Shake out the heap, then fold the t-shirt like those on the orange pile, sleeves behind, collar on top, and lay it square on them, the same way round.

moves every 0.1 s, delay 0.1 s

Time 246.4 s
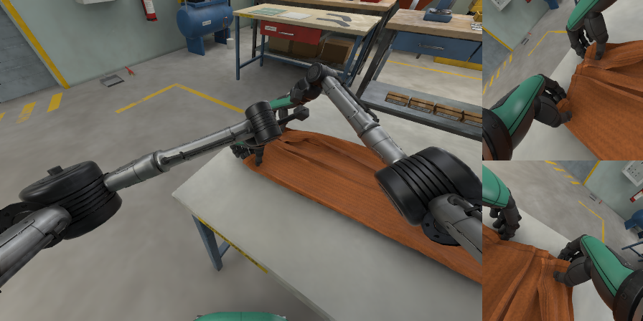C548 R530602379498599489420505560024t515525625i521563626m504566625r488565622l472565609e570560291 L510603347512599500540495408027t515476625i521434625m504432625r488435622l472433609e437566290 E500536

R502503499t500507500i500494500m500495500r500495500l500495500 L501504498t500495500i500505500m500504501r500506500l500505500
R502503499t500506500m500495500r500495500l500495500 Lt500494500i500505500m500504500r500506500l500505500
R502504499t500506500i500495500m500495500r500495500l500495500 L501504498t500494500i500505500m500505500r500506500l500505500
R502504499t500508499i500494500m500495500r500495500l500495500 L501504498t500494500i500506500m500505500r500506500l500505500
R502504499i500494500m500495500r500495500l501495500 L501504498t500493500i500506500m500505500r500506500l500506500
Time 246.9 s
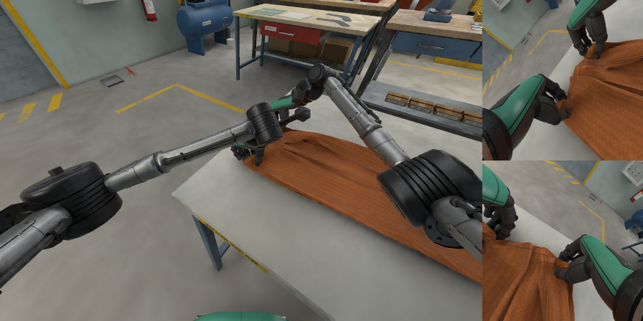C548 R531602378498599489420505560011t515531625i521555626m504559626r487557622l472557609e572561290 L511603346512599500540495408015t515470625i521441626m504439625r488444622l472441609e437566290 E500536

R501504499t500508499i500494499m500494499r500495500l501495500 Lt500493500i500506500m500505500r500506500l500506500
Rt499502499i500493498m500494499r500495500l500495500 Lt500492499i500507499m500505499r500506499l500506500
Rm500494499r500495500l500495500 Lt500497499i500508499m500506500r500505499l501506500
Rm500495500r500495500 Li500508498m500505500l501505500
Rm500495500r500496500 L500504500m500505500r500502500
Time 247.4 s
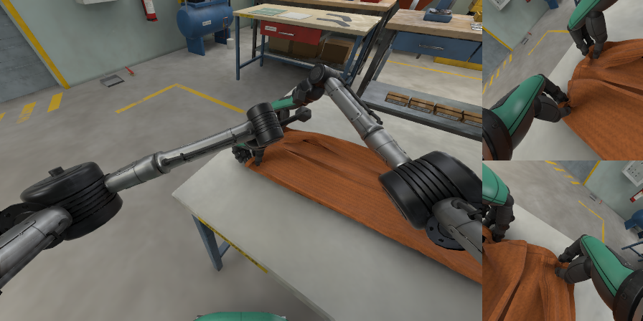C548 R531603378498599489420505560003t515532625i521549625m504552626r487550622l472550609e572561290 L511603345512599500540495408006t515468625i521448626m504446626r488452621l472450610e437566290 E500536

R501503500t500502500m500494500 Li500504499m500506500
Rt501511497i499496498m500497498 Li499502499m500506499
Rt503529489i498487494m501493495 Lt500488497i499506498m500503498
R501504500t505543478i497479489m501489493 Lt502470489i498516494m500506496
Rt506545474i497476487m501487492 Lt505456478i498523489m501510494
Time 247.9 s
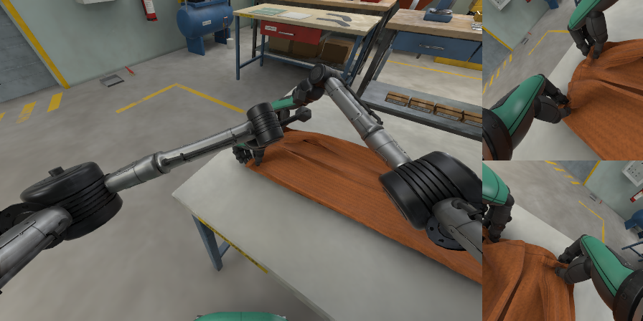C548 R532603377498599489420505560000t516534624i522549625m503550625r487548622l473549609e572562290 L511603345512599500540495408001t515466625i521450625m504450625r488453622l473451609e437566290 E500536

Lt506454474i497525487m501512493
Rt506544474i496475486m503487493 Lt506454473i496526486m501513493
hold
hold
Rt506545474i496474486 Lm500514492
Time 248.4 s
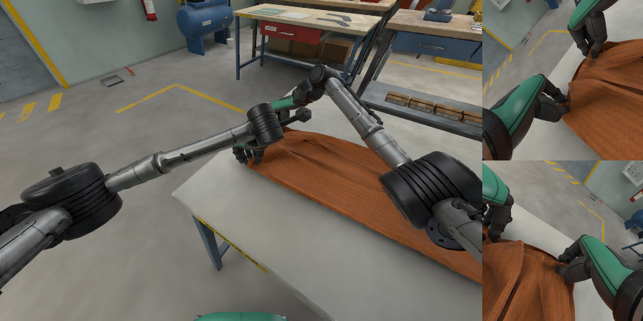C548 R531603377498599489420505560000t516535624i522550625m503549625r487547622l473549609e572562290 L511603345512599500540495408000t515464624i522450626m505449626r488453622l473451609e437566290 E500536

hold
R501503501m503487493 L500503500
R504500502i496473485m503486493 L501500499
R508497504501501501500 L502496498501499501500
R512492505502501501500t506546474 L504492496502499502500
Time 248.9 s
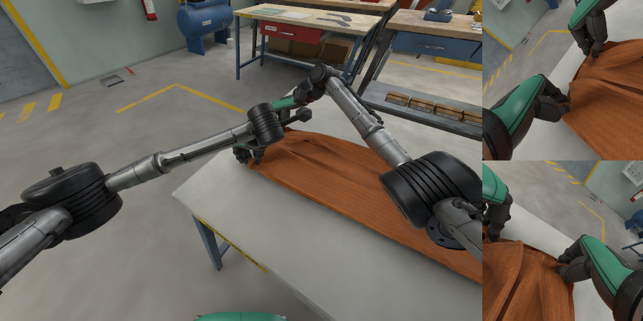C548 R533602378498599490420504560000t516535624i522549625m503549625r487547622l473549609e573561290 L511602344512599500540496409000t515464624i522450626m503450626r488453622l473451609e438566290 E500536

R515487504503501501500 L507488494502499502500t507455473
R516484503503502501500 L508485493502499501500
R516485502502502501500t506545473 L509485493502498501500
R515486501502501501500 L509486493
R516487500502500501500 L510487493501499501500
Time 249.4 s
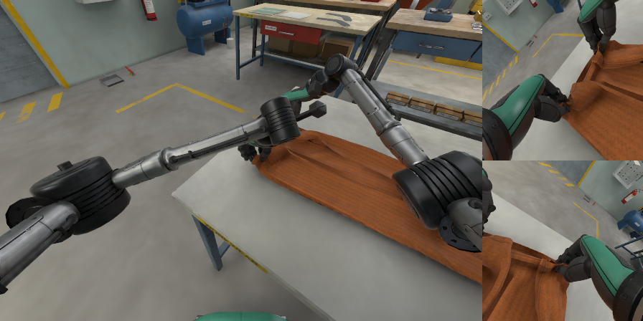C548 R541595380495600494422500562000t516537624i522550626m503548626r487547622l473549609e578560289 L515595342509599504543500410000t515464624i522450626m503450626r488453622l473451609e442564291 E500536

R517487499 L512486492501500501500e509488506
R518486498501500501500 L512486491501500501500e508482508
R516486497 L513487490501500501500e508480507
R517487496501500500500 L513488490e509480506
R516487495502500500500 L513487490501499500500e510480506
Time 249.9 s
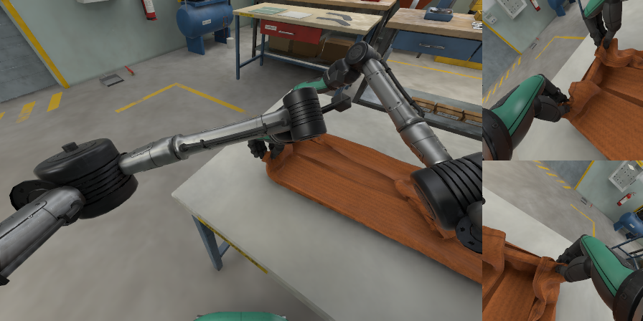C548 R549588378494600496422498562000t516537624i522550626m503548626r487547622l473549609e583559287 L522588337508599507543503410000t515463624i522449626m503450626r488453622l473451609e447555294 E500536

R516487495 L513487490e510480505
R515486494 L512487491500500501500e511479504
R515485494501500501500 L512486491e511478504
R515486493 L512486490500500501500e511478503
R515486492 L513486489e512478502
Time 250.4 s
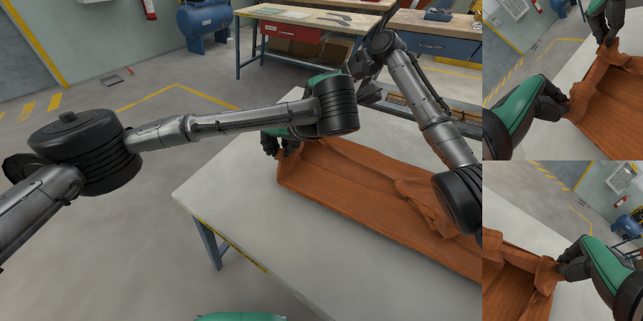C548 R557581375493600498422496562000t516537624i522550626m503548626r487547622l473549609e590559284 L529581333507599508544504410000t515463624i522449626m503450626r488453622l473451609e453544296 E500536

R514484493 L513485490e512477501
R514485493501500501500 L513486490501501500500e512478500
R514485493 L513486490e512478499
R514485493 L513485490500501501500e513477498
R515486493 L512485490500500501500e513477497
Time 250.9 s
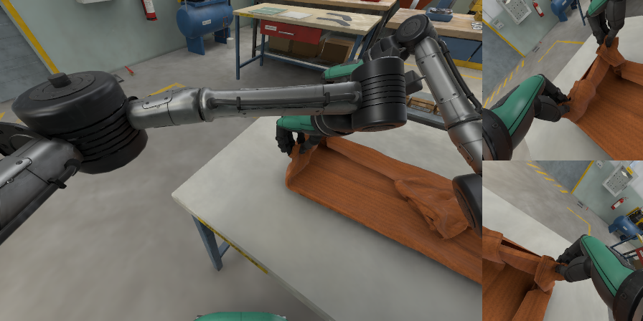C548 R564573371492600499422494562000t516537624i522550626m503548626r487547622l473549609e595557281 L536573328506599510544506410000t515463624i522449626m503450626r488453622l473451609e459532296 E500536

R514485493501501501500 L512486490e512478496
R511487494 L510489491i496528485e510482496
R508491496500500500500 L507492493e507487497
R504495498 L504495496
L501498499500501500500
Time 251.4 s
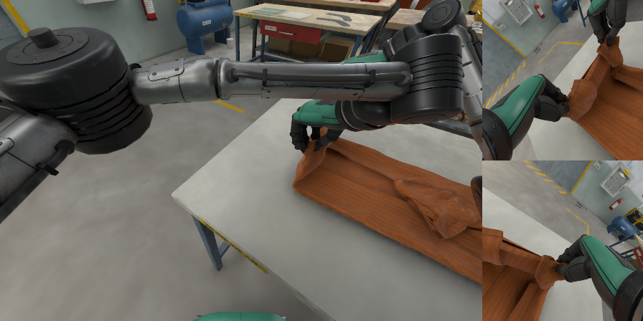C548 R569568368491600500422493562000t516537624i522550626m503548626r487547622l473549609e598556280 L540568325506599511545507411000t515462624i522449626m503450626r488453622l473451609e464524294 E500536

hold
R501499501
hold
hold
hold
R502497498 L502498498
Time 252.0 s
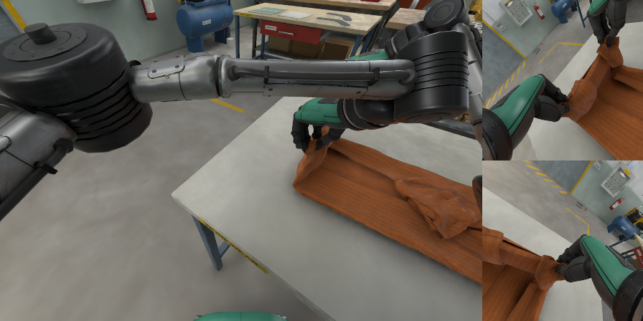C548 R569568368491600499422493562000t516537624i522550626m503548626r487547622l473549609e598556280 L540568325506599511544507411000t515462624i522449626m503450626r488453622l473451609e464524294 E500536

R503494496 L504495497e505493498
R504493495501501500500 L506493497e507487496
R504493495 L506493497e506487496
R504492495 L506493497e506489496
R504494495500500499500 L505495497e507493497
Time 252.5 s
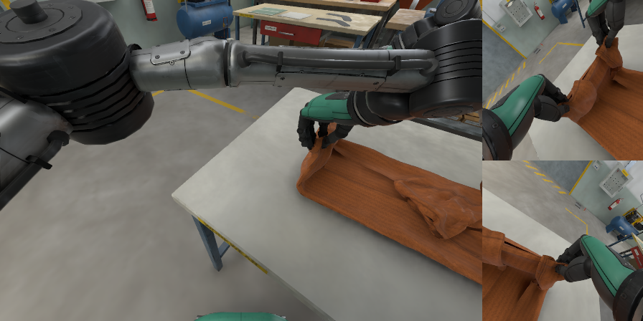C548 R571565365491600500422493563000t516537624i522550626m503548626r487547622l473549609e600556278 L543565324506599511544507411000t515462624i521449626m503450626r488453622l473451609e466519293 E500536

L503496498e504495498
R501499499 Le502497499
hold
hold
hold
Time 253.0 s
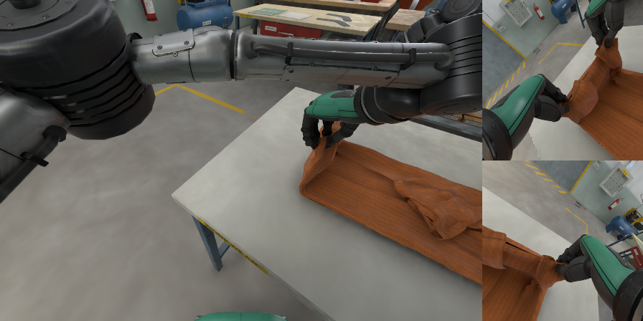C548 R572564365492600500422493563000t516537624i522550626m503548626r487547622l473549609e601556278 L544564324506599511544507410000t515462624i521449626m503450626r488453622l473451609e467518292 E500536

hold
L500499500
hold
B497496501
B492489501
B487481500
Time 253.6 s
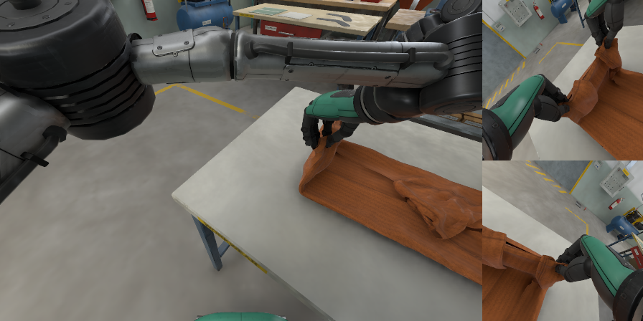C548 R572564365492600500422494563000t516537624i522550626m503548626r487547622l473549609e602556277 L544564324507599510544506410000t515462624i521449626m503450626r488453622l473451609e468517291 E500536

L503499497500500501500 B483475499
B478469500
B475465500
B473462500
B472460500
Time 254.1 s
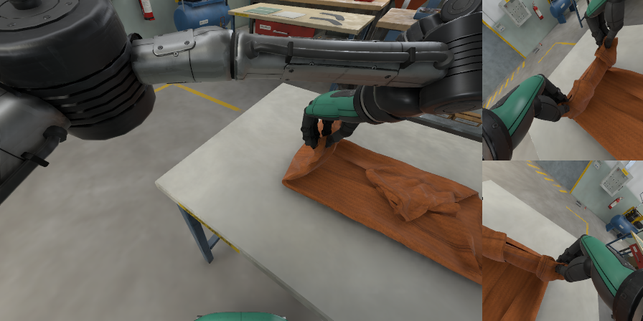C548 R572564365492600500422493563000t516537624i522550626m503548626r487547622l473549609e601556278 L544564324506599510544507410000t515462624i521449626m503450626r488453622l473451609e467518292 E500536

B472460500
B474462499
B476466499
B479471500
B484477500
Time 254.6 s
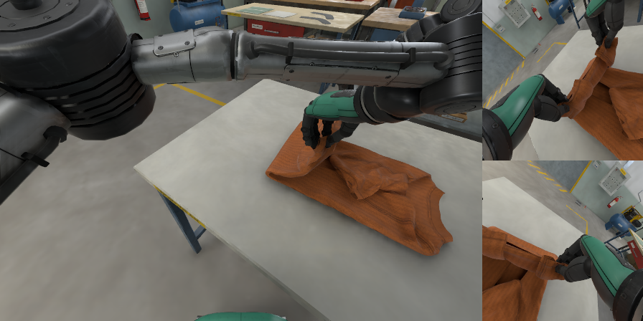C548 R572564365491600500422493563000t516537624i522550626m503548626r487547622l473549609e600556278 L544564324506599511544507410000t515462624i521449626m503450626r488453622l473451609e467518292 E500536

B489484500
B494492500
hold
hold
hold
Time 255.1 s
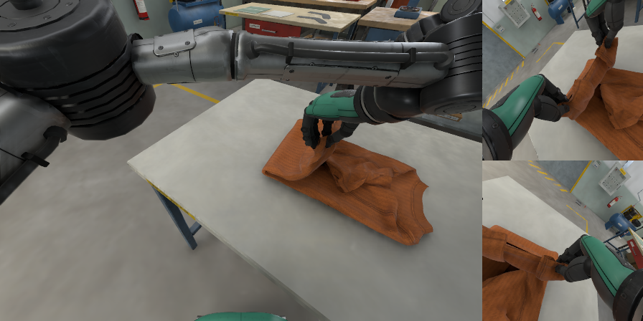C548 R572564365492600500422493563000t516537624i522550626m503548626r487547622l473549609e601556278 L544564324506599510544507410000t515462624i521449626m503450626r488453622l473451609e468518292 E500536

hold
hold
hold
hold
hold
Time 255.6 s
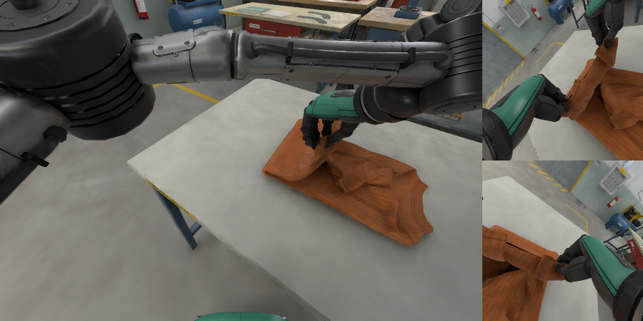C548 R572564365492600500422493563000t516537624i522550626m503548626r487547622l473549609e601556278 L544564324506599510544507410000t515462624i521449626m503450626r488453622l473451609e467518292 E500536

hold
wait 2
R499499500 L499499500 B499499500
R498499501 L498499501
R498499502 L497499501 B498497500
R497500503 L496500502 B497496500
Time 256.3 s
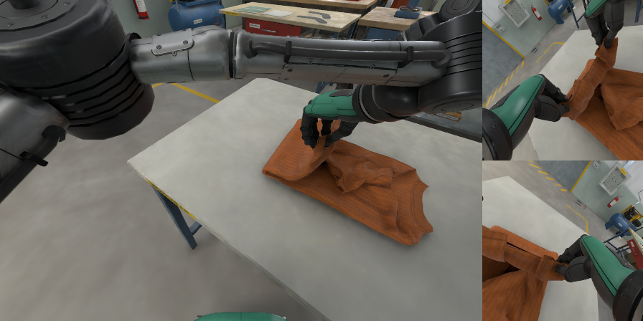C548 R571564365492600500422493563000t516537624i522550626m503548626r487547622l473549609e600555278 L543564325506599511544507410000t515462624i521449626m503450626r488453622l473451609e467517292 E500536

R496500503 L496500503 B497495500
R495499503 L495500503 B496495500
R493499505 L493499505 B495493501
R492500505 L492499505 B494492501
R492499506 L492499505 B494492500
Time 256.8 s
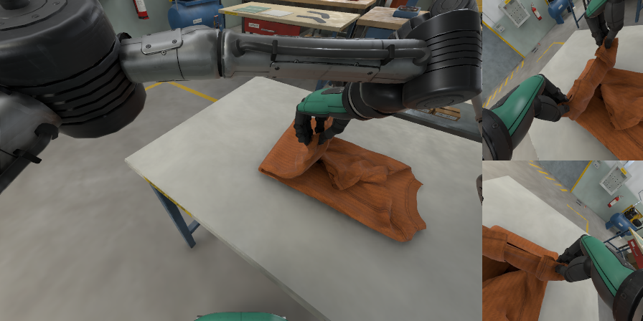C548 R568564367492600500422493563000t516537624i522550626m503548626r487547622l473549609e598555280 L540564327506599510544507410000t515462624i521449626m503450626r488453622l473451609e464518293 E500536

R492500507 L491500506 B493491500
R490499507 L490500507 B493490500
R490499507 L490499507 B492489501
R490499508 L489499508 B492488501
R488500508 L488499508 B491488501
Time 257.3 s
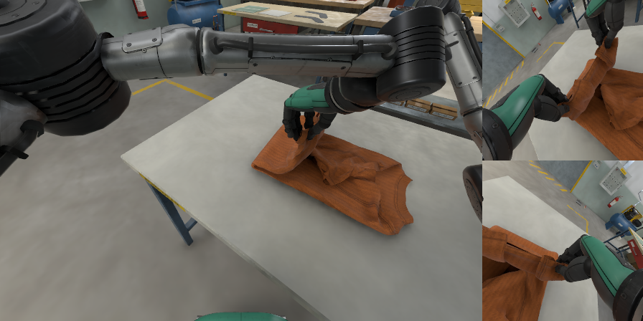C548 R563564371492600500422494563000t516537624i522550626m503548626r487547622l473549609e594553283 L535564331506599510544507410000t515462624i521449626m503450626r488453622l473451609e459518294 E500536

R489499509 L488499509 B491488500
R488499509 L487500509 B490487500
R487499509 L487499509 B490486501
R487500509 L488500509500501500500 B490486501
R487499510500501500500 L487499509e486496500 B490486500
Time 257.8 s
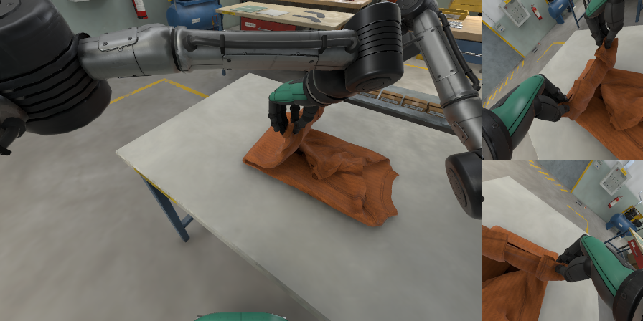C548 R556564376492600500422493563000t516537624i522550626m503548626r487547622l473549609e588551287 L528564336506599510544507410000t515462624i521449626m503450626r488453622l473451609e452518295 E500536

R486499510 L486500510 B490486500
R487499510 L486499510 B490486501
R487500510 L486500509 B490486501
R487499510 L487499509 B490486501
R487499509 L487499509 B490486501
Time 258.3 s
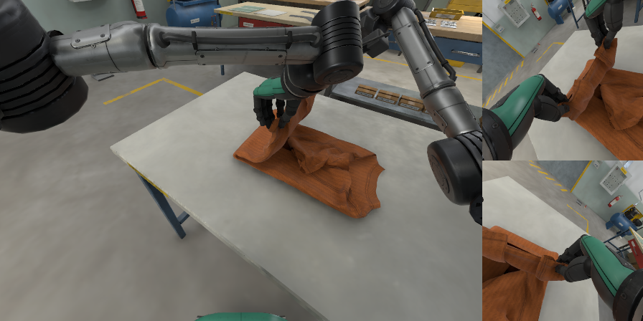C548 R549564382492600500423494563000t516537624i522550626m503548626r487547622l473549609e581547291 L521564342506599510543507410000t515462624i521449626m503450626r488453622l473451609e446518296 E500536

R487499509 L487499509 B490487500
R488500509 L487500509 B490487500
R488499509 L488500509 B491488501
R488500509 L488499509 B491488501
R489499509 L489499508 B492489500
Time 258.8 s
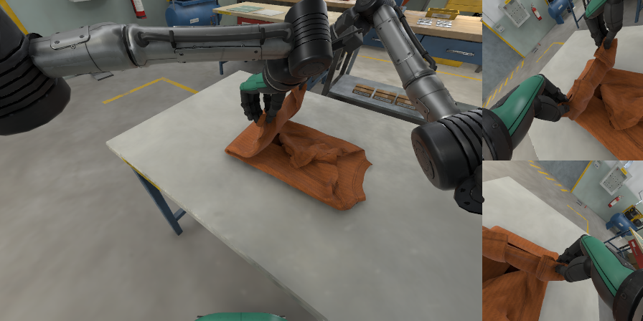C548 R543564387492600500423494563000t516537624i522550626m503548626r487547622l473549609e574542294 L515564347506599510543507410000t515462624i521449626m503450626r488453622l473451609e441519296 E500536

R490499507 L490500507 B492489500
R491499507 L491500506 B493490500
R492500506 L491500506 B493491501
R492499506 L492499505 B494492501
R492499505 L492499505 B495492500
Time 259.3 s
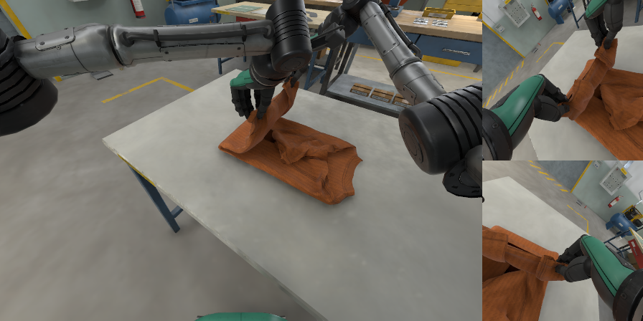C548 R538564390492600500423494563000t516537624i522550626m503548626r487547622l473549609e567535296 L510565350506599510543507410000t515462624i521449626m503450626r488453622l473451609e437519295 E500536

R494499505 L494499504 B496493500
R496500504 L495500504 B496495500
R496500503 L496500503 B496496500
R496499502e488485500 L496499501 B497497500
R497498501e489486499 L497499500e498496499 B499498501
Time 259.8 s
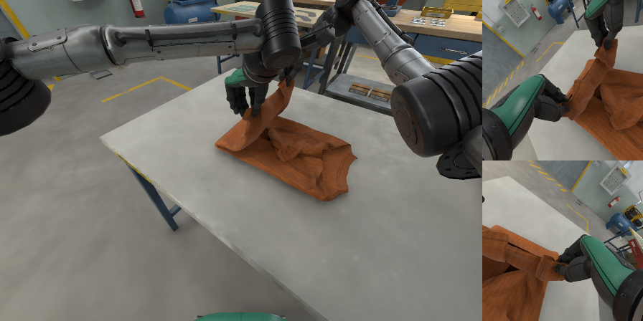C548 R536564392492600500423493563000t516537624i522550626m503548626r487547622l473549609e560528296 L508564352506599510543507410000t515462624i521449626m503450626r488453622l473451609e435520295 E500536

R499500501e494492499 B500499500
hold
L500500500
hold
hold
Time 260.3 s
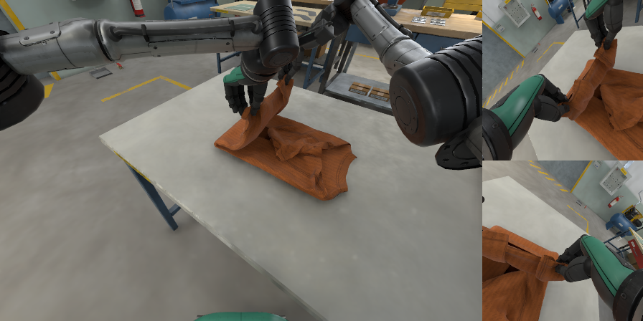C548 R535564392492600500423494563000t516537624i522550626m503548626r487547622l473549609e558525296 L507564352506599510543507410000t515462624i521449626m503450626r488453622l473451609e435518295 E500536

hold
Re503504500
R504501498e517525501 L504502497
R508504495 L507504495
R512508491 L511506493
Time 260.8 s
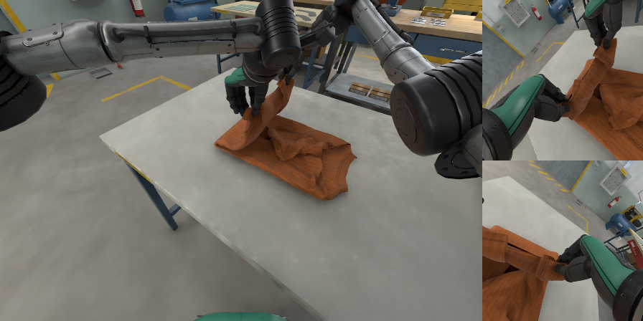C548 R537565391492600500423494563000t516537624i522550626m503548626r487547622l473549609e564534296 L509565351506599510543507410000t515462624i521449626m503450626r488453622l473451609e436519295 E500536

R515509489 L514508490
R517511486 L517511487
R518512485 L518512487
R519512486 L518512487
R518513487 L518512488
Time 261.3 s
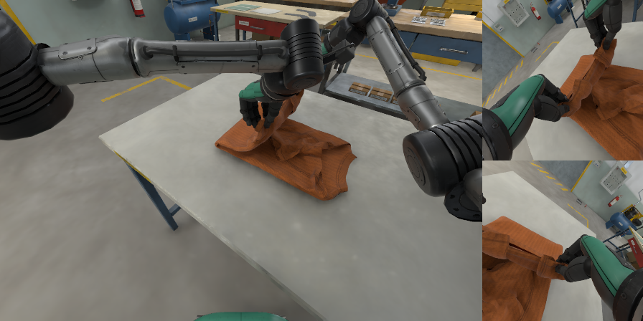C548 R545571385492600501423493563000t516537624i522550626m503548626r487547622l473549609e577549292 L517571345506599510543507410000t515462624i521449626m503450626r488453622l473451609e443521296 E500536

R518513487 L518512487
R518514487500500501500 L517513487
R518513487 L517514487e515503500
R517514487 L517514488501500500500
R517515488 L517514488
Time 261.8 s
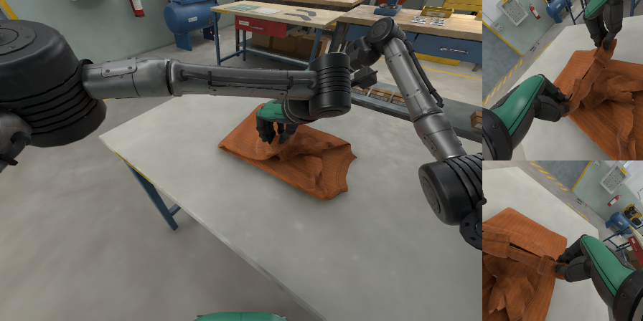C548 R554578378491600501423493563000t516537624i522550626m503548626r487547622l473549609e585559286 L527578339506599511543507410000t515462624i521449626m503450626r488453622l473451609e451524296 E500536

R517515488 L516514487
R516515488500500501500 L516515488e514516500
R516515488 L516515488501500500500e514523500
R516515489 L516515488e514525499
R516515489501500500500 L516514488e515521497
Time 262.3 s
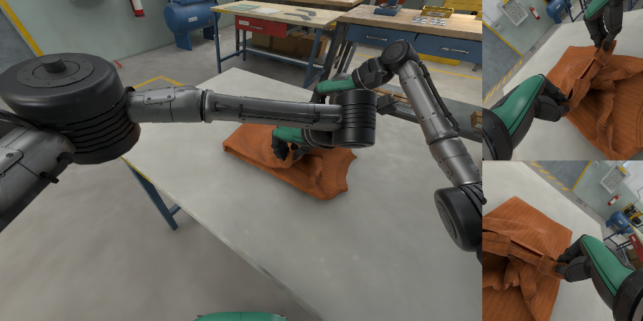C548 R562586372490600501423492563000t516537624i522550626m503548626r487547622l473549609e592565279 L535586333506599512543508410000t515462624i521449626m503450626r488453622l473451609e459533296 E500536

R516515489 L516515488501500500500e516517496
R517515489501500501500 L516515488e516518496
R515514490 L515514489501500500500e515518495
R512511493500500501500 L512511491e512512496
R508506495 L507506494501500500500e508505497
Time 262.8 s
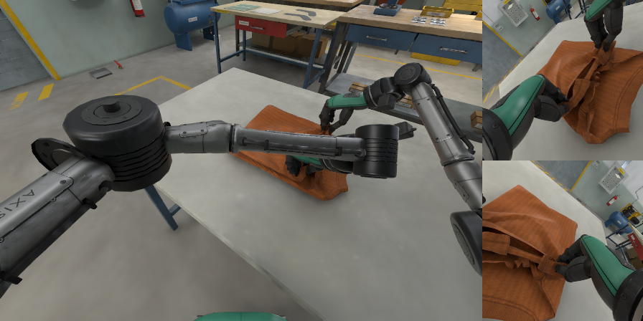C548 R570594367489599503423490563000t516537624i522550626m503548626r487547622l473549609e597570272 L543594328505599513543510410000t515462624i521449626m503450626r488453622l473451609e467542294 E500536

L503503497
hold
hold
hold
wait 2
R502501499500499500500 L502501498
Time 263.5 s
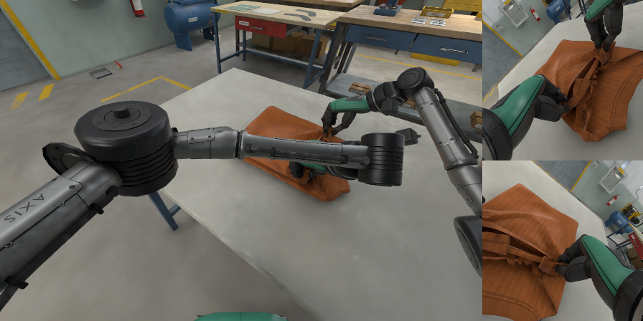C548 R571595366489599502423490563000t516537624i522550626m503548626r487547622l473549609e598571272 L544595327505599514543510410000t515462624i521449626m503450626r488453622l473451609e468542293 E500536

R504502497500499499500 L504503496499500500500
R506503497499499499500 L505503496498500500500
R506503497499498498500 L505503496498499500500
R505503497 L505503496
R505503497499499499500 L505503496499499499500
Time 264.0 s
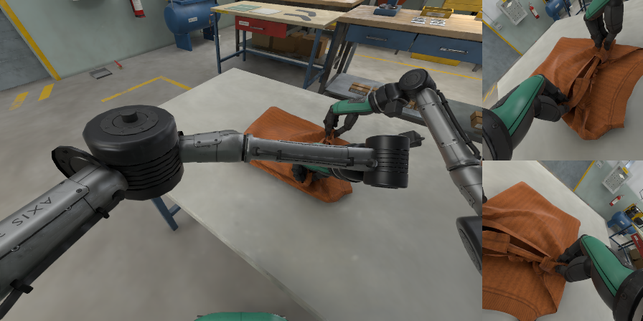C548 R573596365491600501421492561000t516537624i522550626m503548626r487547622l473549609e599570271 L546596325505599512544508411000t515462624i521449626m503450626r488453622l473451609e471543292 E500536

L503501497499500499500
R501500499
hold
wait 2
R499500501 L499500500 B499499500
R496500503 L496500502 B498497499
